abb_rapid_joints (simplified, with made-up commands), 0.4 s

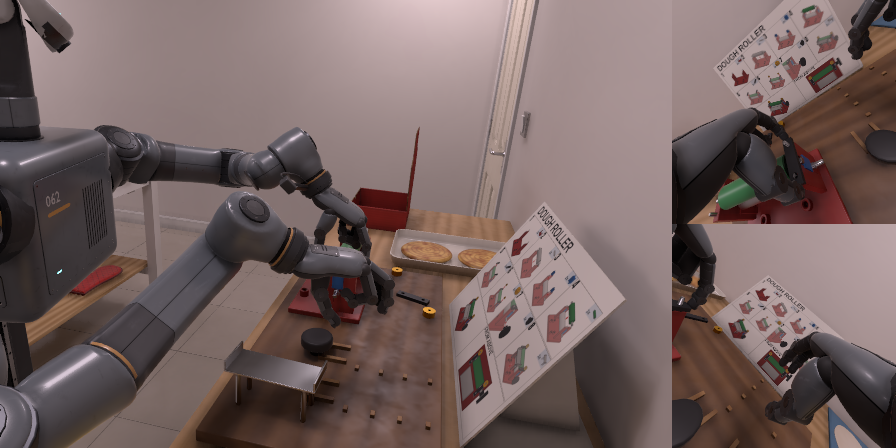R joints 44 59 -47 131 20 -74 68, 581 -96 154, 37 6 -93, 92 14 38, 56, tips 17 10 123, 27 83 125, 6 83 125, -13 41 67. L joints 55 59 -45 126 51 -88 65, 563 114 147, -1 0 -100, -100 8 1, 45, tips 16 -4 124, 27 -87 125, 6 -44 65, -13 -42 58. Torso joints 600. Camera 522 -720 509, 3 94 -33, 100 0 7
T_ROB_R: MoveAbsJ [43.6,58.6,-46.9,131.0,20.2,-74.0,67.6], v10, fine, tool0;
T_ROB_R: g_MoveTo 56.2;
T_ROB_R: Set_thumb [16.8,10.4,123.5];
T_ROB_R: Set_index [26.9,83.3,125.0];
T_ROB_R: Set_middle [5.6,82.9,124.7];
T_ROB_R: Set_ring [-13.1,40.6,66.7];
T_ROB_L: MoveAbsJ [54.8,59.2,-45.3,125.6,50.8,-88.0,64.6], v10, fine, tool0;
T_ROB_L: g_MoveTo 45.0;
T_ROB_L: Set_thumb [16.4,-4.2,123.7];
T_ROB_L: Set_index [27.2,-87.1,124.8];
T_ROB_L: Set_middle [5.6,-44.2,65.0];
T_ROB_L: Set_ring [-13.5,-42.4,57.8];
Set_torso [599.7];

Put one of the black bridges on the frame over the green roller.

T_ROB_R: Set_thumb [16.8,10.9,123.5];
T_ROB_R: Set_index [26.9,83.1,125.2];
T_ROB_R: Set_middle [5.6,82.8,124.7];
T_ROB_R: Set_ring [-13.2,40.6,66.8];
T_ROB_L: MoveAbsJ [54.5,59.2,-45.5,125.7,50.5,-87.7,64.7], v10, fine, tool0;
T_ROB_L: g_MoveTo 42.8;
T_ROB_L: Set_thumb [17.4,-4.2,123.7];
T_ROB_L: Set_index [27.2,-86.1,124.8];
T_ROB_L: Set_ring [-13.2,-41.6,58.2];
